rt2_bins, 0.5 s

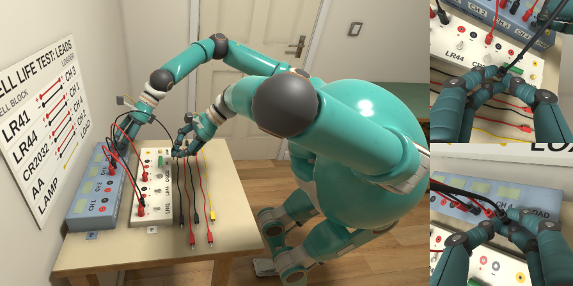R 707 -94 95, 55 37 -74, 35 -91 -20, 0, tips 0 -6 144, 12 14 148, -12 -2 144. L 534 -38 107, 66 -5 -75, 25 -92 29, 0, tips 0 8 145, 12 -12 147, -12 0 143. Base. Camera 553 550 526, -18 -82 -55, -98 16 8

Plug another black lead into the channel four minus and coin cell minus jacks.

0 128 128 118 128 128 128 255 128 132 126 128 126 127 128 125 126 128 128 128 128 128 128 255 128 128 128 128 128 128 128 128 128 128 128 128
